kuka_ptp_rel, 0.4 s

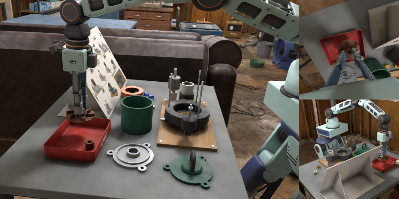R joints -6 64 -34 52 32 71 -10, 693 -90 105, 1 -1 -100, -18 -98 0, 25. Torso joints 373. Base. Camera 572 711 481, -10 -91 -40, -99 9 5

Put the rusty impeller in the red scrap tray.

PTP_REL {A1 -0.47, A2 3.79, A3 -0.28, A4 1.38, A5 2.47, A6 -4.40, A7 -1.21}
GRIP(16.3)
